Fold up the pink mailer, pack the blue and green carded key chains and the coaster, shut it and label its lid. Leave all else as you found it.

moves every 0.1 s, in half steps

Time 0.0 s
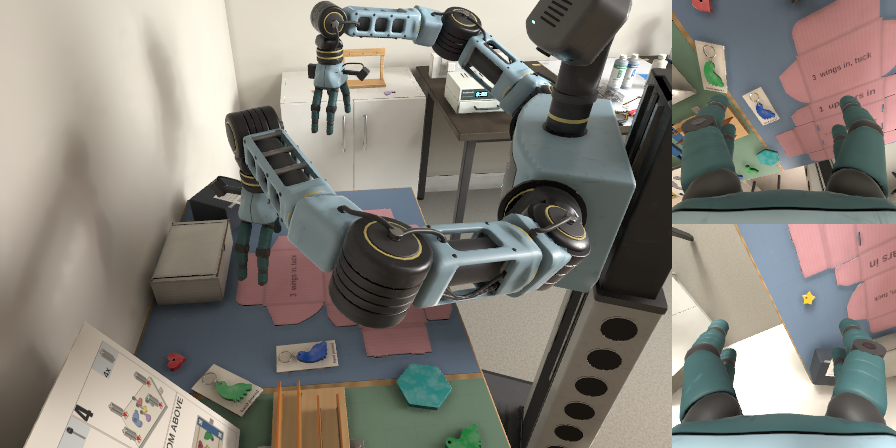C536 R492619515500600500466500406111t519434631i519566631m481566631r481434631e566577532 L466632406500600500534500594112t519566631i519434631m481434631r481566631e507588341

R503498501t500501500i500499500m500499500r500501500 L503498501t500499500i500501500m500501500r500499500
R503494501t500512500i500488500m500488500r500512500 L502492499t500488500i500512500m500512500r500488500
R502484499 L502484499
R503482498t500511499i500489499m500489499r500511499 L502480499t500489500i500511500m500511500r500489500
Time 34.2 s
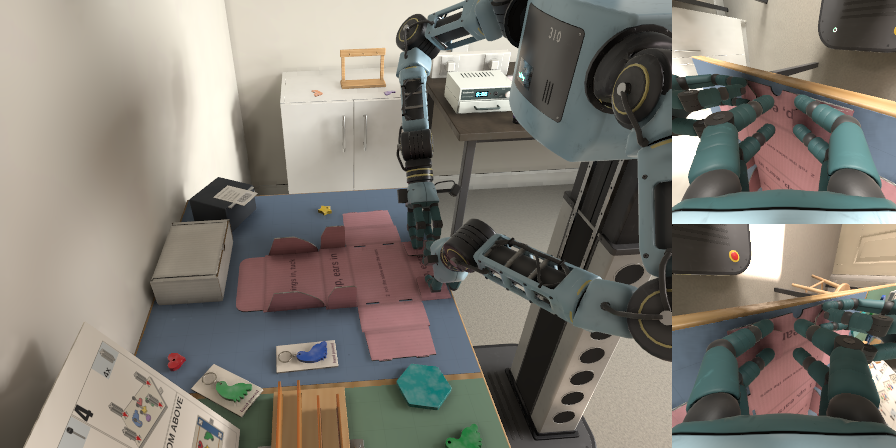C536 R543669455505578437508437423020t518482631i519518631m481518631r481481631e549585553 L546669432494578563507563423020t519518632i519482631m481482631r481518631e591605337

R501438521 L504438479
R491408547r500497501 L500408453497500499500
R481406577 L495404423495500499500
R461432597r500502500 L479432400487500498500r500499499
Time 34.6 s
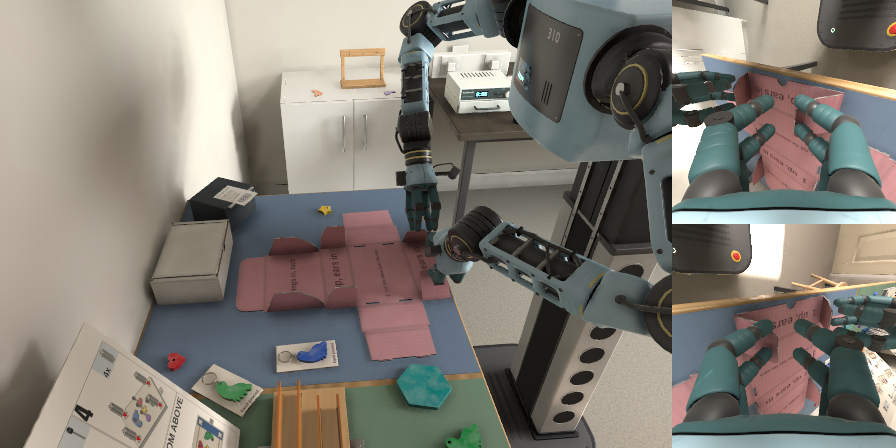C536 R542658461505578437507437422020t518482631i519518631m481518631r481478632e553577560 L545658426494579562508562422020t519518632i519482631m481482631r481521632e591597331

R435466608r500504499 L454468385479502496500r500498499
R411494611 L432498377472502496500r500497499
R398510614 L419512374467500496500
R394516614 L416518373466500497500
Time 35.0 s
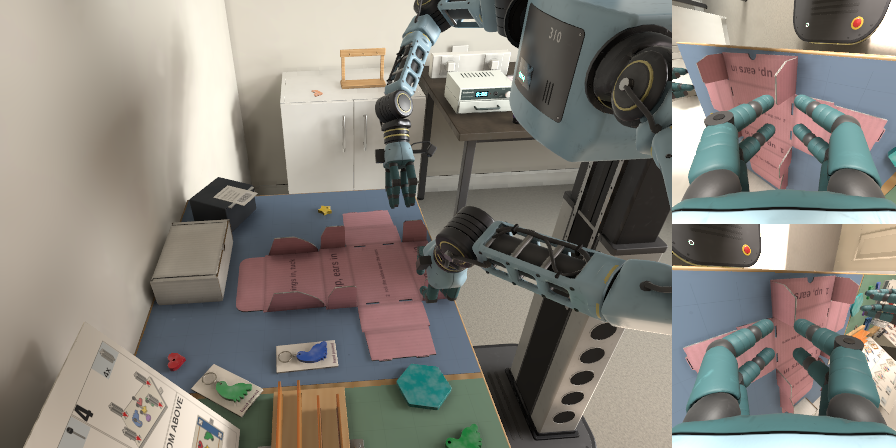C536 R530655478506578437507437423020t518482631i519518631m481518631r481481631e561570567 L537655407496586551508551414020t519518632i519482631m481482631r481519631e590587326

R395516616 L417520375464500499500
R409534605 L430536388468500498500
R433564586e472524482 L449566409476500498500
R458574558 L470574439
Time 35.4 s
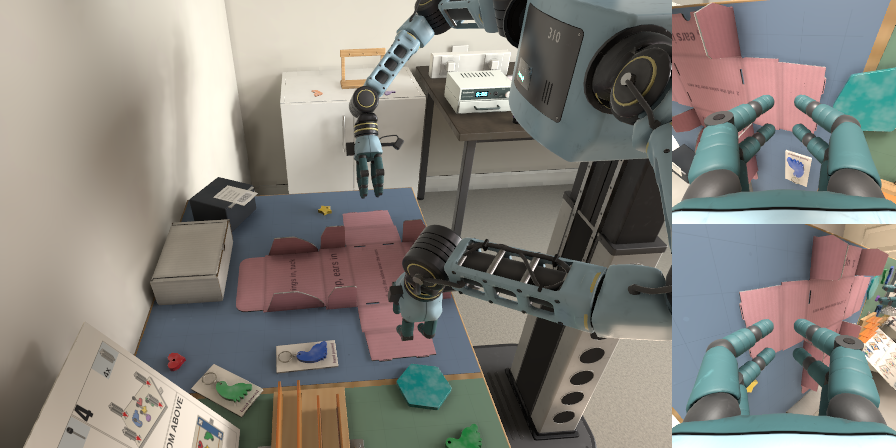C536 R514660495506577437507436423020t518482631i519518631m481518631r481482631e560572566 L524661389497593536509536407020t519518632i519482631m481482631r481518631e586587326

R480556533 L488556465
L498528485496500500500
L502508496
hold
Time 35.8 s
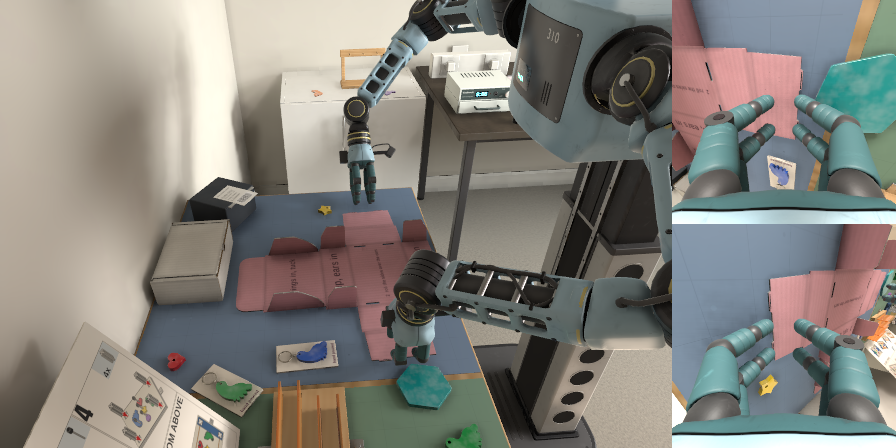C536 R511667499506577437507437423020t518482631i519518631m481518631r481482631e558574564 L523668384497594533509533406020t519518632i519482631m481482631r481518631e585590328

R503500501
hold
hold
hold
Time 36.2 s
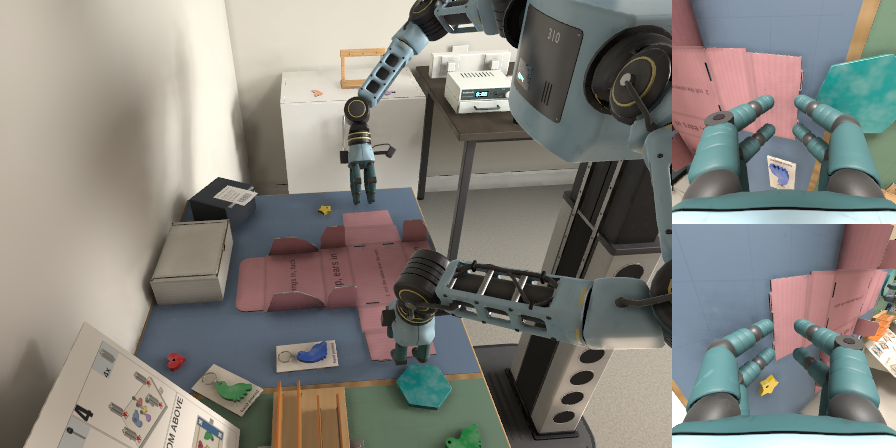C536 R512667500506577437507437423020t518482631i519518631m481518631r481482631e558574564 L523668384497595532509532406020t519518632i519482631m481482631r481518631e585590328

R503500501 L499500498
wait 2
L502498499
R502500499
hold
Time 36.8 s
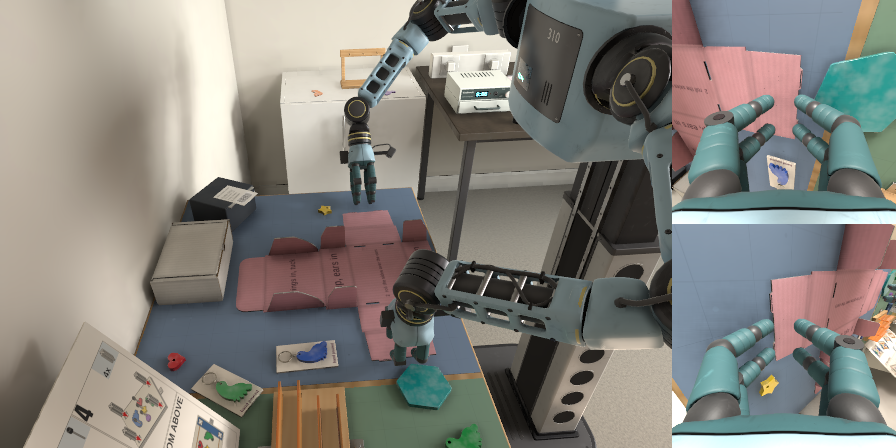C536 R512667500506578437507437423020t518482631i519518631m481518631r481482631e558574564 L522668384497595532509532406020t519518632i519482631m481482631r481518631e585590328

R502492499 L503492501
R503458498 L502456503
R507424496 L502420511
R526412484 L503410536497500499500
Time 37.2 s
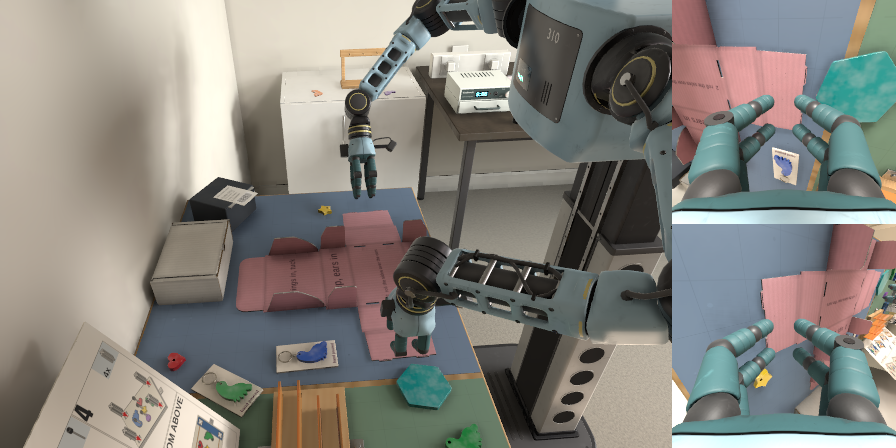C536 R512661499505578437507437423020t518482631i519518631m481518631r481482631e560572566 L522660385497595532509532406020t519518632i519482631m481482631r481518631e585588327

R548426471 L504426568496500500500
R571450455 L504454603493500500500
R584472442 L503476627490500499500
R593484437 L504490641490500499500
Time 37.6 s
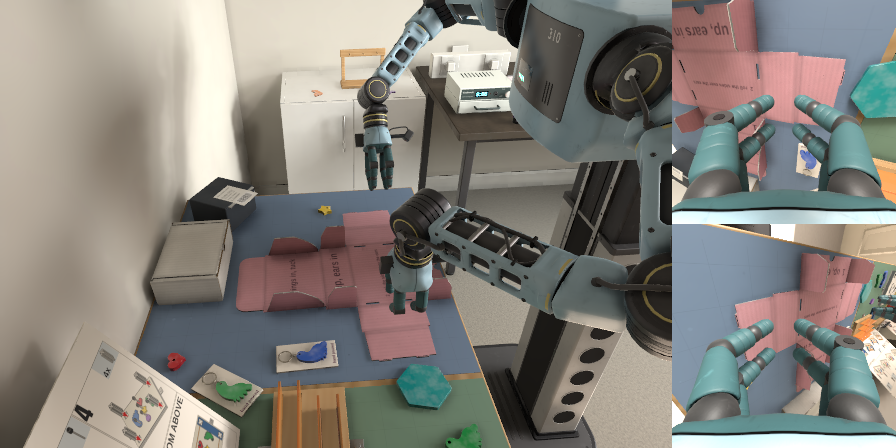C536 R523653492505578438507437422020t518482631i519518631m481518631r481482631e566568570 L523653401498596528509528404020t519518632i519482631m481482631r481518631e580592330

R594490436 L504496645490500499500
R592492439 L504502638490500499500
R583500445 L506512625491500501500
R566514458496498500500 L505534597493500500500
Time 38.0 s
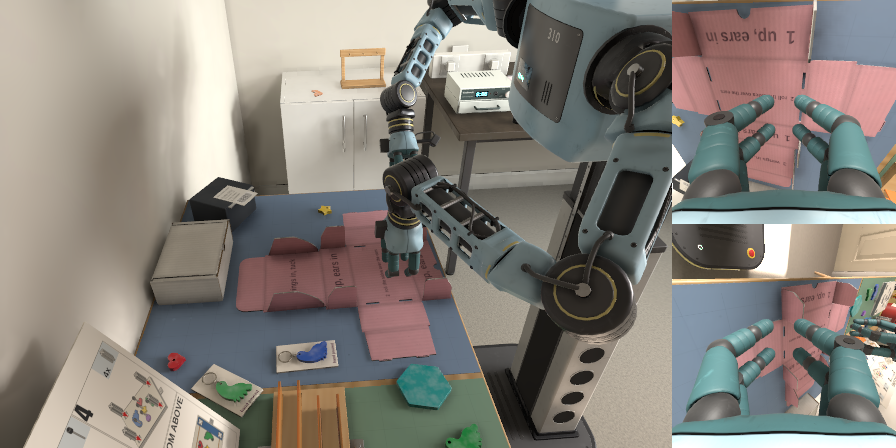C536 R536652483505578437507437423020t518482631i519518631m481518631r481482631e570568571 L523654423498597522509522403020t519518632i519482631m481482631r481518631e568604345

R548532471495498499500e484512493 L505556570496500500500
R528550488492500498500e478516490 L502580538
R512560497493500500500 L503592517
R505560501 L502582503
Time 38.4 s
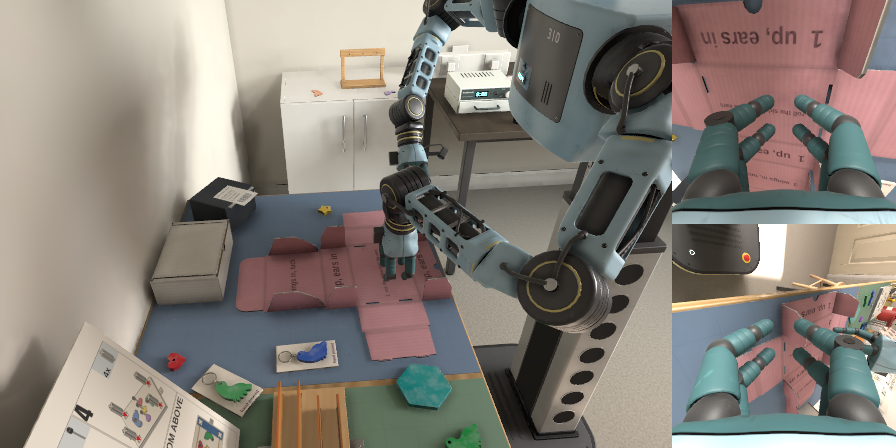C536 R541660481506575434507434425020t518482631i519518631m481518631r481482631e567570569 L523667430499598520509520403020t519518632i519482631m481482631r481518631e566610354

R503550498497500499500 L503562498
R504536484 L503538498
R505520469497500499500 L503522498
R505496462483500499500
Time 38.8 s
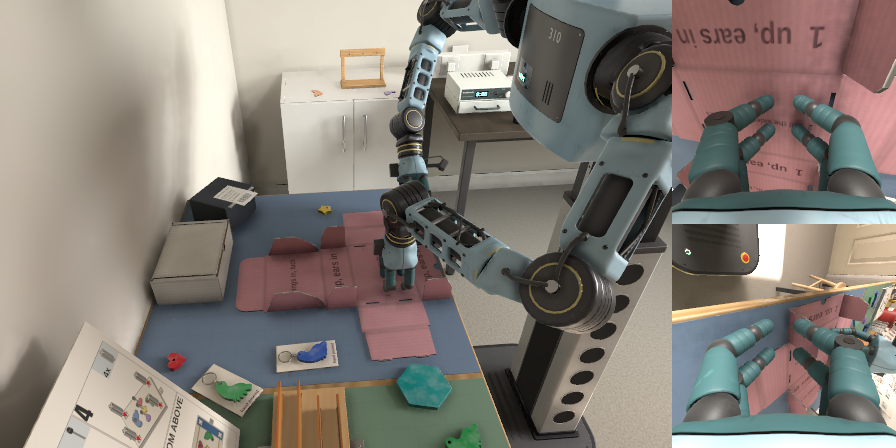C536 R542666478506574433507433427020t518482631i519518631m481518631r481482631e563574567 L523672429498598520509520403018t519516631i519482631m481482631r481516630e567611355

R505474462468500498500 L501514502
R503462458466500497500 Lr500502501
R503462451471500499500 Lt500503501r500503501
R505472439486500499500 Lt500504501
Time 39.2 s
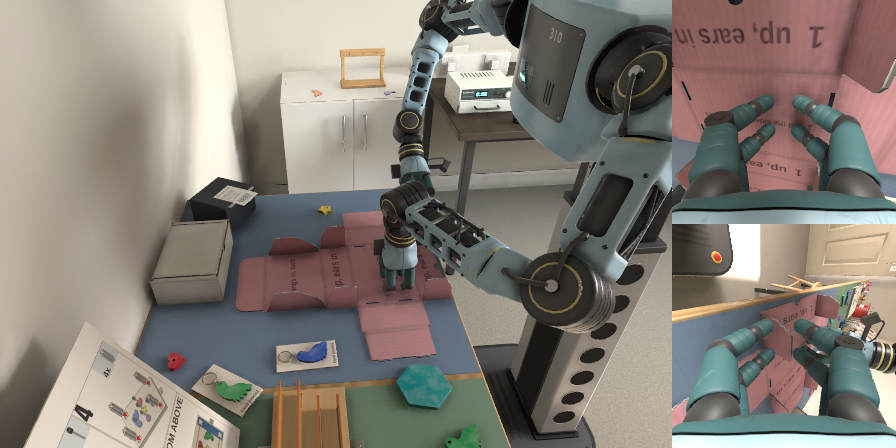C536 R542660470507562422506421439020t518482631i519518631m481518631r481482631e564577567 L523672429498598520509520402018t519516630i519482631m481482631r481516630e567611355

R506486429500500500500e445504471 Lr500504502
R507502430512500500500e414490454
R506512438520500502500e396478441 Lt500504502
R506522445524500502500
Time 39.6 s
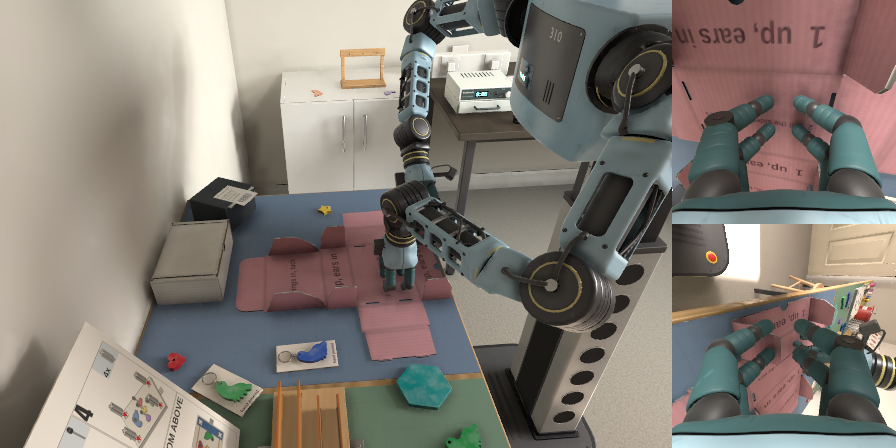C536 R543661460507566426507425434020t518482631i519518631m481518631r481482631e553577561 L523672429498598520509520402019t519517630i519482631m481482631r481517630e567611355

R507534449530500503500 Lr500504502
R502544454530502503500r500501500 Lt499504502
R498544466524502504500 Lr500504503
R495536480 Lt499505503r500505503
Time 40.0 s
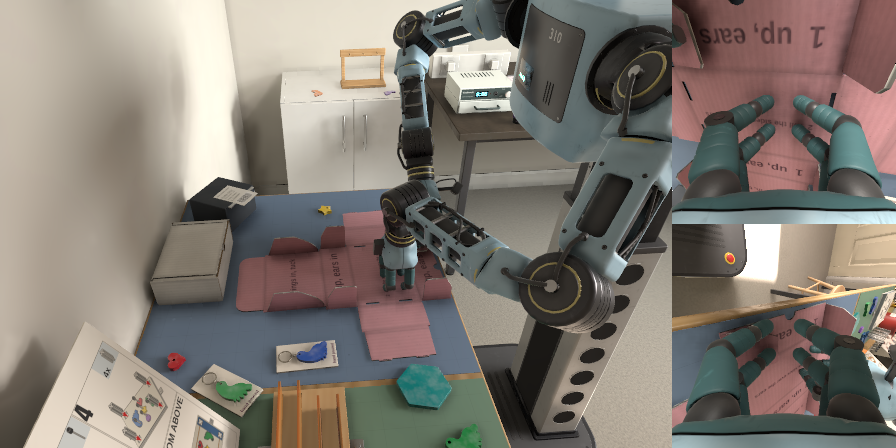C536 R544667453506577436508436424020t518482631i519518631m481518631r481483631e546583553 L523672429498598520509520402019t519517631i519482631m481482631r481517631e567611355

R497522490
hold
hold
Rr500497501 Lt499505502r500505502
Rr500496501
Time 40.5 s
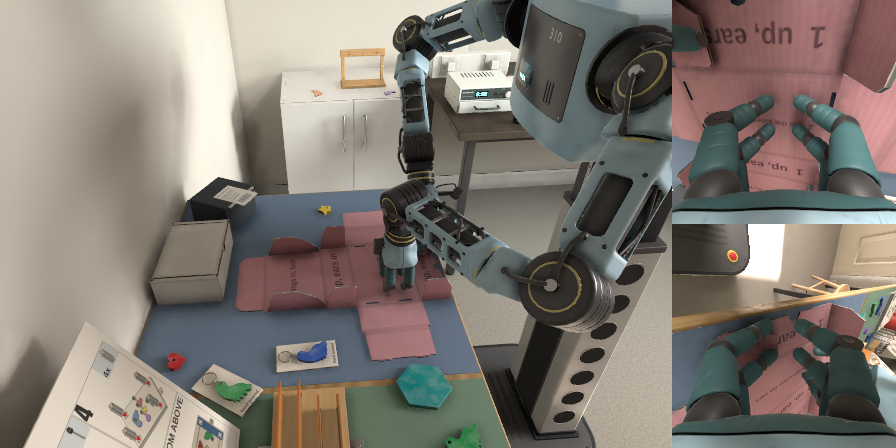C536 R544669452506578437508437423020t518482631i519518631m481518631r481485630e546586551 L523672429498598520509520402019t519517631i519482631m481482631r481517631e567611355

Rr500495501
Rr500494502
R500500500 L502514499t499506501
R498470513r500493502 L502488499r500506501
R497428530r500493502 L502450499
R493406554502502499500r500494502 L500410493
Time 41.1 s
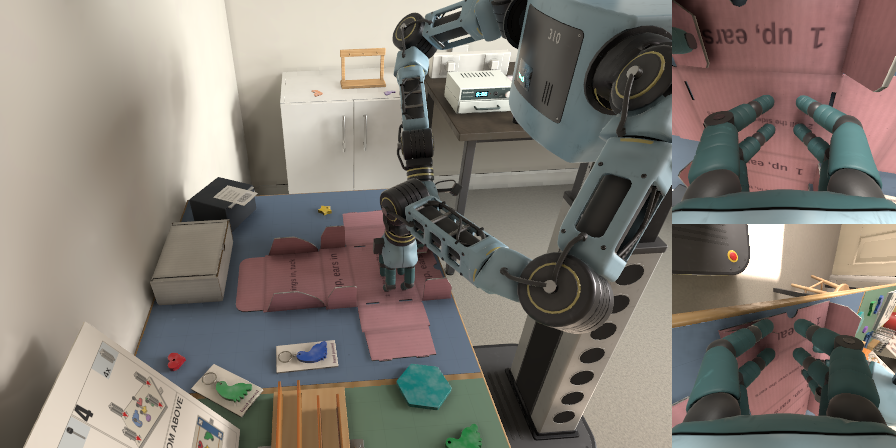C536 R543666454506578437508437423020t518482631i519518631m481518631r481481631e547583553 L523670429498598520509520402023t518522632i519482631m481482631r481521632e567611355

R488410573 L504380484501500502500t501499500r500499500
R468440590r500501500 L505400450498500501500t501496499r500496499
R440470602r500503499 L503442409496500500500
R412496610r500504499 L498486370t500497499
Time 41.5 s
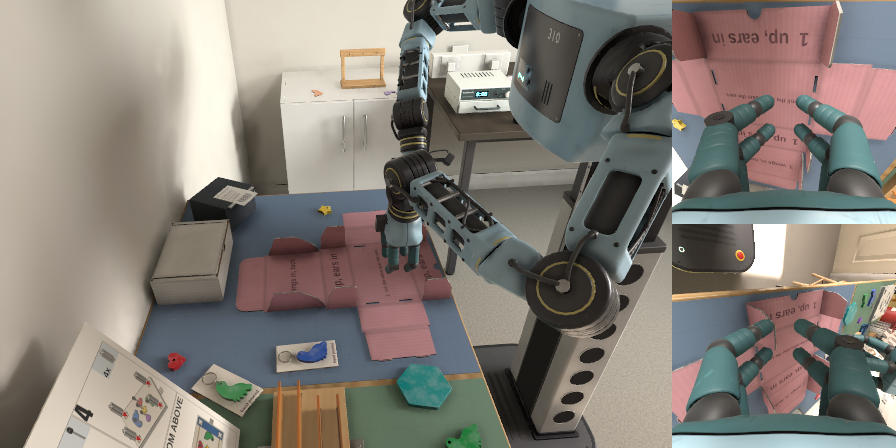C536 R539654467505578438507438422020t518482631i519518631m481518631r481479632e555571563 L523654423497598520509520402021t519519632i519482631m481482631r481519632e566606348

R395510616 L496512348495500499500
R390516619 L497524338495500499500
R391518620 L499528337495500499500
R407540608498500501500 L500548357495500499500
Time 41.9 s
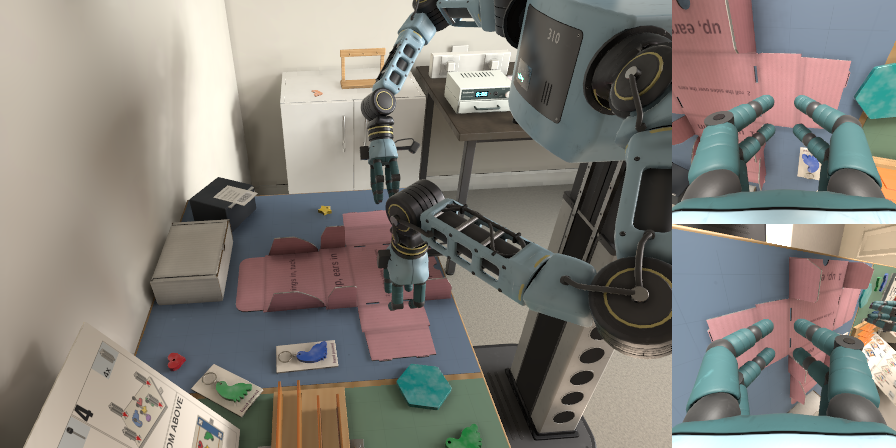C536 R521657486506578438507437422020t518482631i519518631m481518631r481482631e560569567 L523657399498598518509518402020t518518631i519482631m481482631r481518631e577596334

R430570589 L501574390
R459574560e473530479 L502574431496500500500
R480554533 L503552463
hold
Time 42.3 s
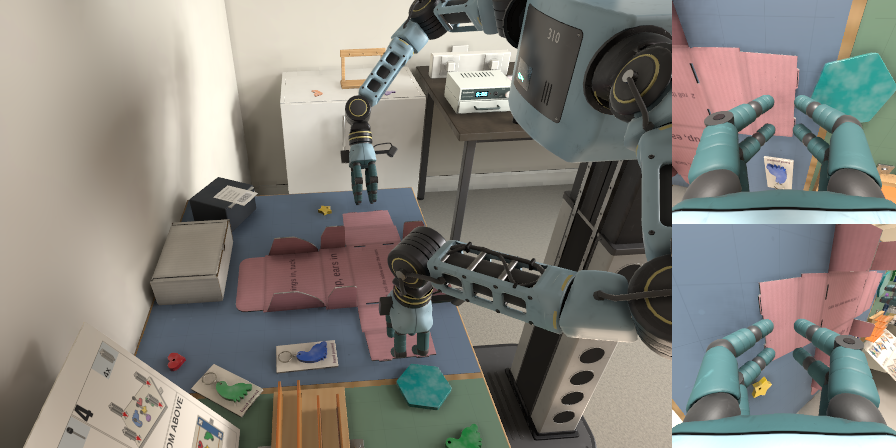C536 R512666498506577437507436423020t518482631i519518631m481518631r481482631e557573564 L522668384499599516509516402020t518518631i519482631m481482631r481518631e582593330

hold
hold
hold
hold
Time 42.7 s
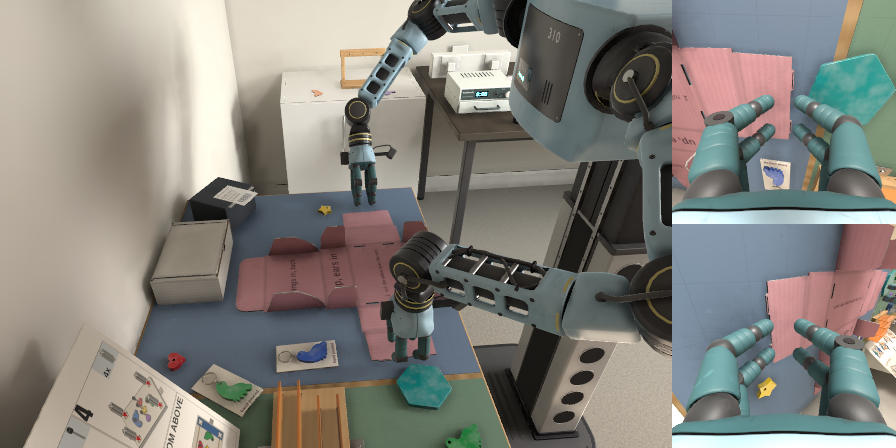C536 R512667498506578437507437423020t518482631i519518631m481518631r481482631e557574564 L523668383498599515509515402020t518518631i519482631m481482631r481518631e582593330

R503460498 L500456504
R507422496 L502416511
R524408485 L503402536503500501500
R546424472 L505420565
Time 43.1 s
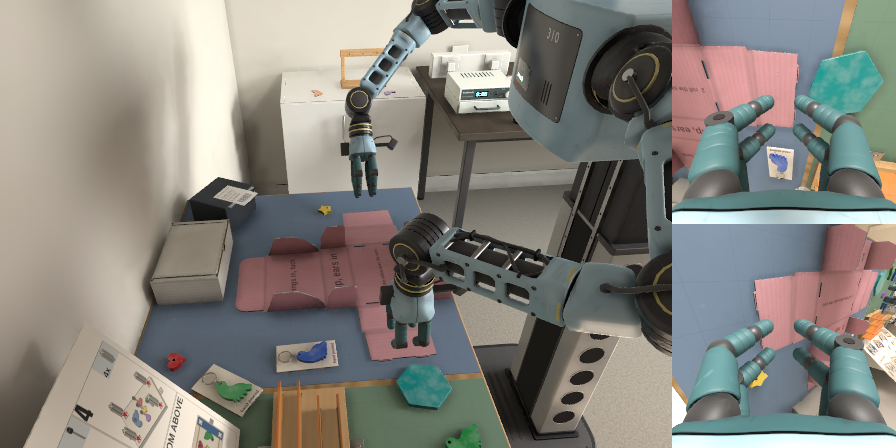C536 R513659498505578437507437422020t518482631i519518631m481518631r481482631e560570567 L523659385498599515510516402020t518518631i519482631m481482631r481518631e582590328

R568450458 L503452601504500500500
R583470447 L502476626504500500500
R591484442 L502490642504500500500
R595488440 L504496645504500500500
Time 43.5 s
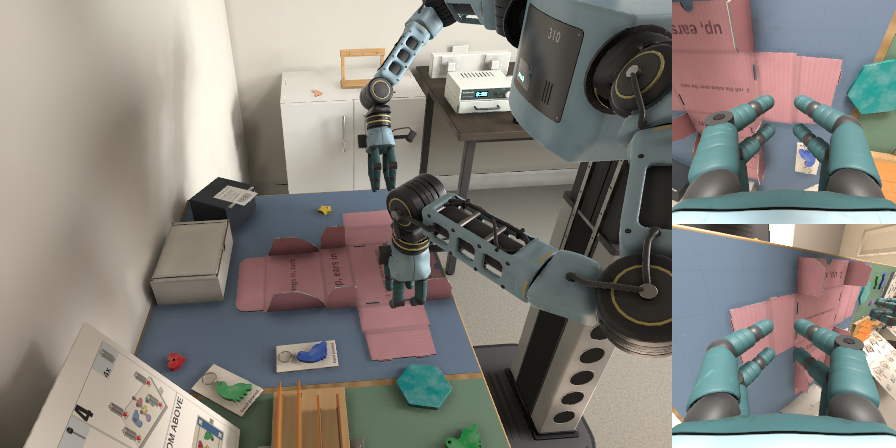C536 R524652490505578438507438422020t518482631i519518631m481518631r481482631e567567570 L523653403498598517510518402020t518518631i519482631m481482631r481518631e574597336

R592492444 L505502640505500501500
R585500448497500499500 L505512628505500501500
R567514459495500499500 L505532600
R549530473493498500500e488510496 L504556572
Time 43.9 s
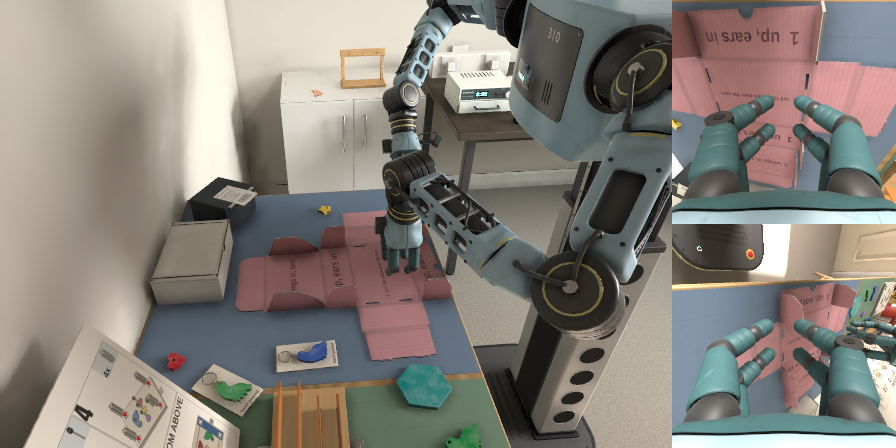C536 R538652482505577437507437423020t518482631i519518631m481518631r481482631e569568571 L523655424498598519510519402020t518518631i519482631m481482631r481518631e566607349

R528548488492498498500e478516490 L503580540503500501500
R512558497490500499500e474520488 L504594518
R505558501 L502584503
R503550498 L503564498
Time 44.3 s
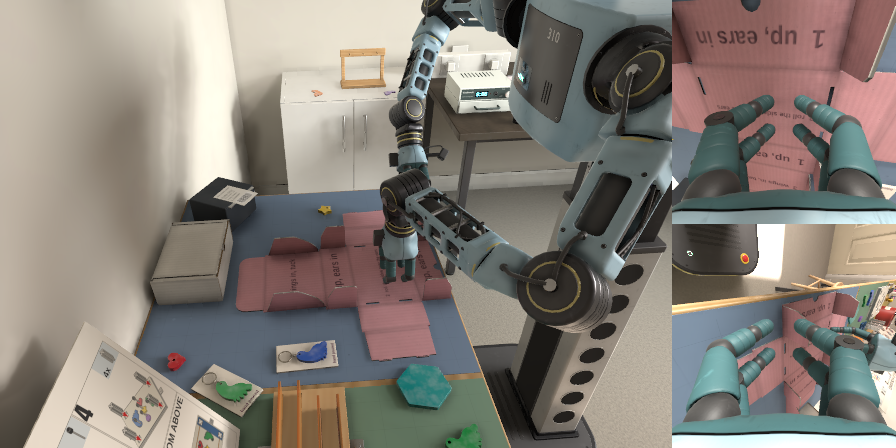C536 R541661481506574433507433426020t518482631i519518631m481518631r481482631e566571569 L523668430498598520510520403020t518518631i519482631m481482631r481518631e567611355

R504536484 L503538498
R505522469498500501500 L503522498
R505498462485498498500 L502514499
R504476460470500497500
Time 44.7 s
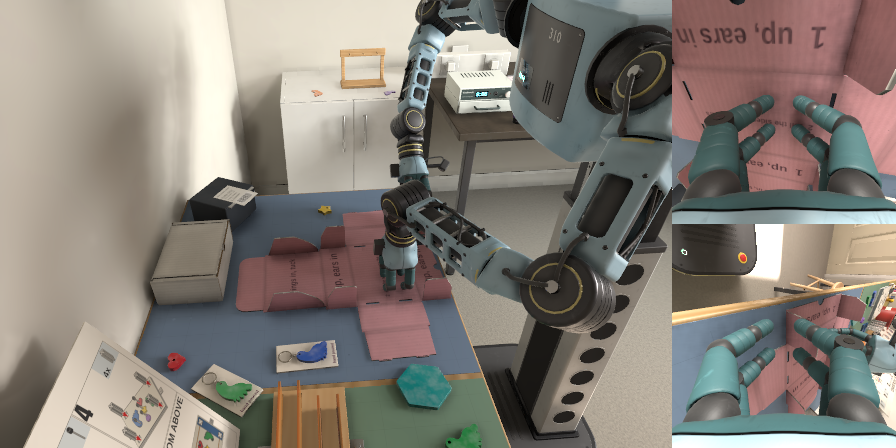C536 R542665477506572431507431428020t518482631i519518631m481518631r481482631e561574566 L523672429498598520510520403018t518516630i519482631m481482631r481516630e567612355

R503464456466500497500
R505462450471500499500 L501512502t500503502
R505474439486500499500 Lr500503502
R505486431500500500500
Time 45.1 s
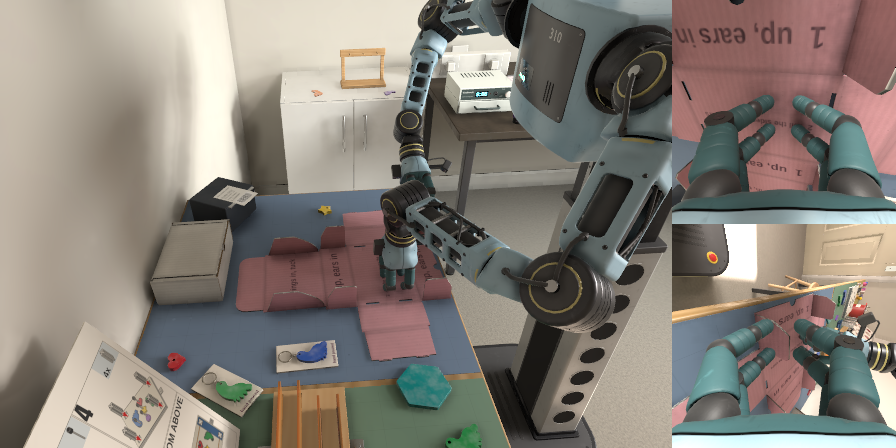C536 R543659469508561421506421440020t518482631i519518631m481518631r481482631e563577566 L523672429498598520509520402018t518516630i519482631m481482631r481516630e567612355

R505500436512500500500 Lt500503502r500503502
R503510444518502503500 Lt500504502r500504502
R508514455520498502500e398464436
R505520462522498501500e437496450
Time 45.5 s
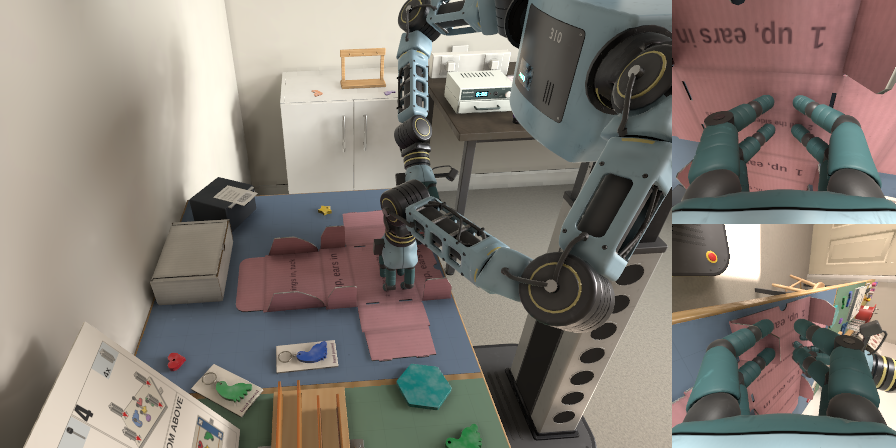C536 R543661459507567426507426434020t518482631i519518631m481518631r481482631e547574557 L523672429498598520509520402018t519517631i519482631m481482631r481517631e567612355

R504532460526500501500e482546467 Lt500504502r500505502
R500544462528502504500r500501499e496566470 Lt500505502
R497546472522504505500
R494536483 Lr500505502
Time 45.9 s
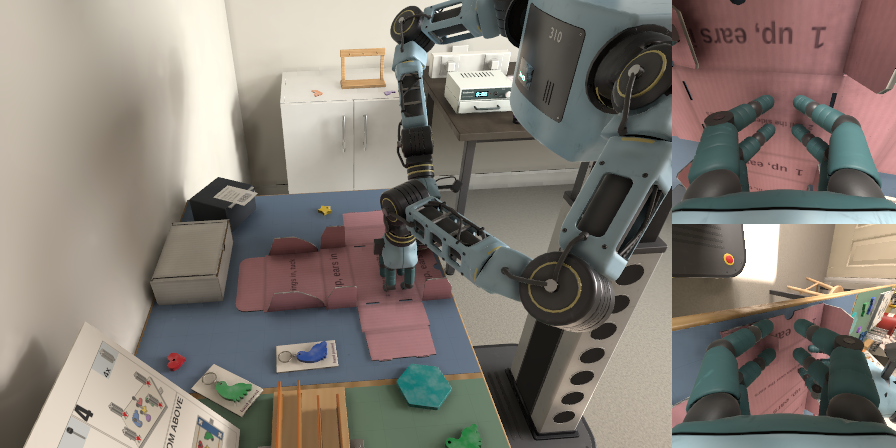C536 R544667453507576436508435424020t518482631i519518631m481518631r481483631e544582552 L523672429498598520509520402019t519517631i519482631m481482631r481517631e567612356

R498522492r500499500 Lt500505502
hold
Lr500506502
Rr500497502 Lt500506502
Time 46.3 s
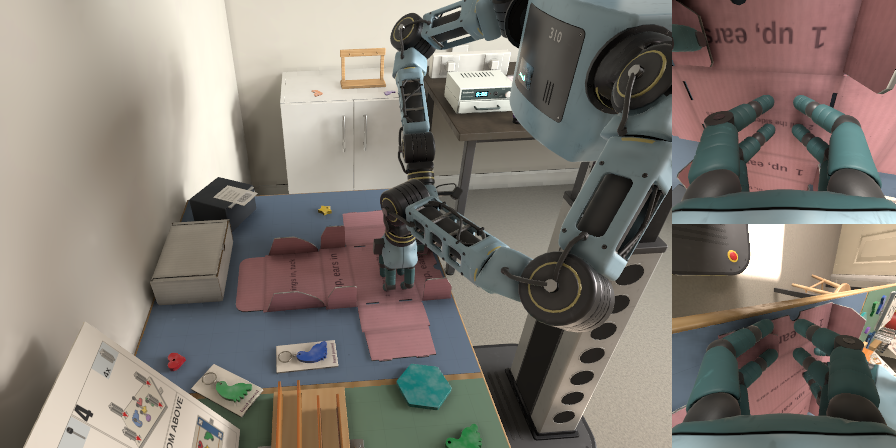C536 R544669453505578437508437423020t518482631i519518631m481518631r481485629e544584550 L523672429498598520509520402019t519517631i519482631m481482631r481517631e567612356

Rr500496502
Rr500495502
Rr500494502
R502498499r500493503 L502512499
R500466512 L502484499r500506502
R497424530r500492503 L501446497
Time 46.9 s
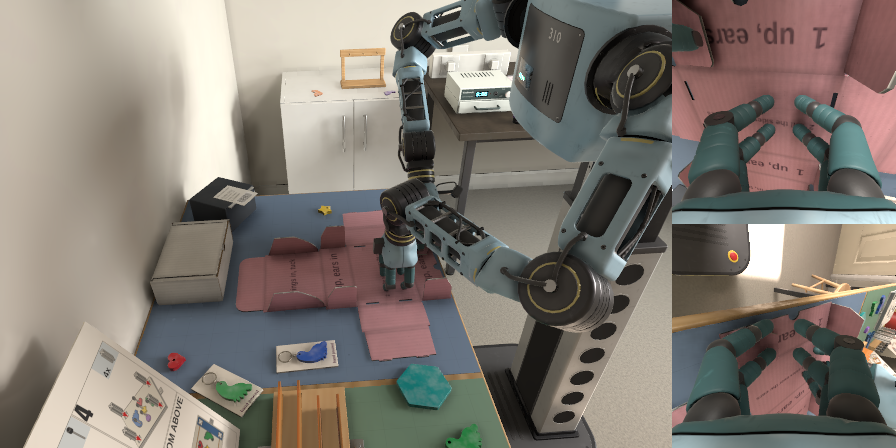C536 R544667454505578437508437423020t518482631i519518631m481518631r481481632e545584551 L523671430498598520510520402022t518520632i519482631m481482631r481520632e567612356

R490404553 L501406490
R485410572e551420568 L504380479t500498499r500499499
R464442590r500502499e567442564 L504404446t500496499r500496499
R438474601499500498500r500504499e571466555 L501446406497502499500t500496499
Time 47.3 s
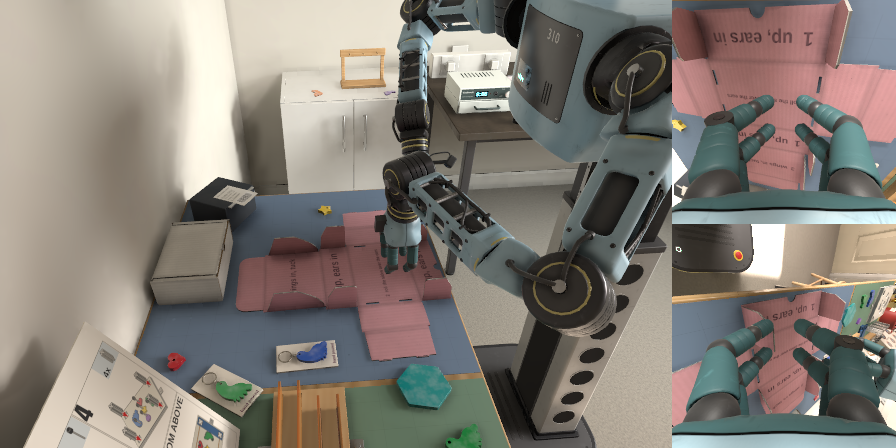C536 R540655465505578438507437422020t518482631i519518631m481518631r481479632e552572561 L523655425498598521510521403021t518520632i519482631m481482631r481520632e566608351

R412498612 L500488369495502499500r500497499
R398510616r500503499 L498514347
R390516619 L499524337495500499500
R391520618 L498530335493500500500
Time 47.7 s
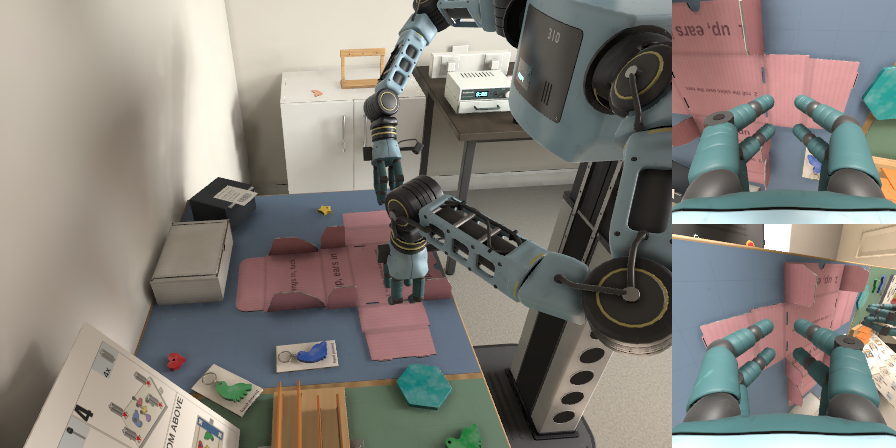C536 R523656484506578437507437423020t518482631i519518631m481518631r481482631e560569567 L523656401498598518509518402020t518518632i519482631m481482631r481518631e574599337

R409544605 L499552360
R434574587 L501578394
R462574556 L503574435497500499500
R484550531 L503548466
